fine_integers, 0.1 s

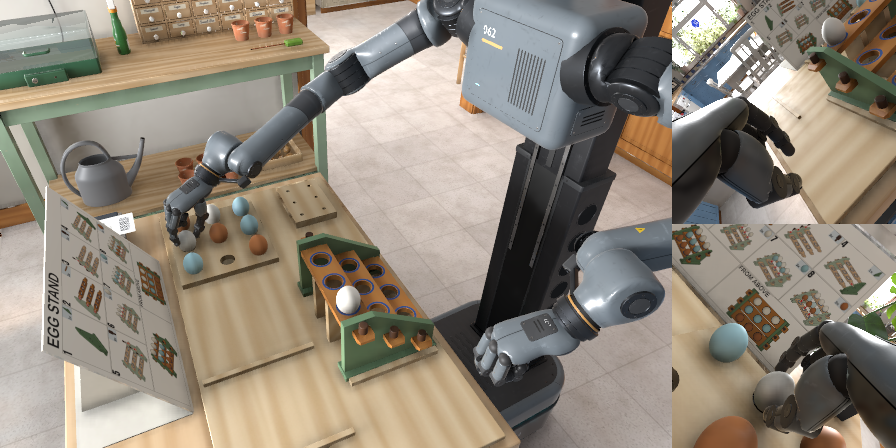R 763 -272 60, 25 7 -97, 93 26 26, 23, tips 16 19 124, 26 72 125, 6 44 71, -13 41 63. L 431 389 154, 13 -4 -99, -94 32 -13, 10, tips 17 -27 123, 25 -64 125, 6 -44 75, -13 -40 66. Base. Camera 840 681 812, -34 -69 -63, -89 45 -2
76319,-27205,5979,17919,23610,3115,2279,1610,1863,12355,2579,7180,12481,560,4402,7098,-1322,4060,6272,43131,38929,15439,-17722,24887,-1559,1006,1739,-2743,12339,2509,-6439,12474,560,-4360,7480,-1308,-3998,6649,0,0,0

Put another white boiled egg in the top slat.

76154,-26366,9186,17861,23644,3120,760,1773,2900,12208,2479,6140,12284,560,4402,6798,-1322,4060,6001,43113,38931,15449,-17721,24887,-1560,978,1756,-2712,12337,2476,-6498,12473,560,-4362,7492,-1324,-3997,6660,1,-2,0
